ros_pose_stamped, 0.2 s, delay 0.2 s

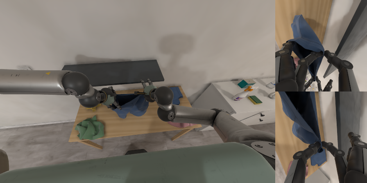R 482 -93 401, 64 17 -75, 76 -6 64, 0, tips 0 -10 146, 23 78 145, 0 6 148, -23 87 142. L 480 103 401, 58 -21 -79, 82 10 57, 0, tips 0 16 145, 23 -77 146, 0 0 145, -23 -87 142. Base. Head -6 52. Camera 130 -8 878, 61 -6 -79, -10 -99 0
right_pose: {position: {x: 0.4823, y: -0.0933, z: 0.4010}, orientation: {x: 0.661, y: 0.660, z: 0.310, w: 0.177}}
right_gripper: {position: 0.0000}
right_thumb: {thumb_x: 0.0000, thumb_y: -0.0102, thumb_z: 0.1461}
right_index: {index_x: 0.0230, index_y: 0.0780, index_z: 0.1449}
right_middle: {middle_x: 0.0000, middle_y: 0.0061, middle_z: 0.1483}
right_ring: {ring_x: -0.0230, ring_y: 0.0866, ring_z: 0.1416}
left_pose: {position: {x: 0.4796, y: 0.1035, z: 0.4015}, orientation: {x: 0.658, y: 0.680, z: 0.134, w: 0.296}}
left_gripper: {position: 0.0000}
left_thumb: {thumb_x: 0.0000, thumb_y: 0.0162, thumb_z: 0.1446}
left_index: {index_x: 0.0230, index_y: -0.0770, index_z: 0.1456}
left_middle: {middle_x: 0.0000, middle_y: -0.0005, middle_z: 0.1449}
left_ring: {ring_x: -0.0230, ring_y: -0.0866, ring_z: 0.1416}
base: {forward: 0.0000, left: 0.0000, turn_left: 0.000}
head: {pan: -0.105, tilt: 0.908}

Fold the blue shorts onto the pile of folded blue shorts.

right_pose: {position: {x: 0.4823, y: -0.0938, z: 0.4013}, orientation: {x: 0.661, y: 0.660, z: 0.310, w: 0.177}}
right_thumb: {thumb_x: 0.0000, thumb_y: 0.0182, thumb_z: 0.1285}
right_index: {index_x: 0.0230, index_y: 0.0786, index_z: 0.1448}
right_middle: {middle_x: 0.0000, middle_y: -0.0362, middle_z: 0.1177}
right_ring: {ring_x: -0.0230, ring_y: 0.0887, ring_z: 0.1402}
left_pose: {position: {x: 0.4793, y: 0.1044, z: 0.4020}, orientation: {x: 0.658, y: 0.679, z: 0.134, w: 0.296}}
left_thumb: {thumb_x: 0.0000, thumb_y: -0.0090, thumb_z: 0.1319}
left_index: {index_x: 0.0230, index_y: -0.0780, index_z: 0.1453}
left_middle: {middle_x: 0.0000, middle_y: 0.0315, middle_z: 0.1205}
left_ring: {ring_x: -0.0230, ring_y: -0.0886, ring_z: 0.1400}
base: {forward: -0.0588, left: -0.0006, turn_left: -0.002}
head: {pan: -0.103, tilt: 0.906}
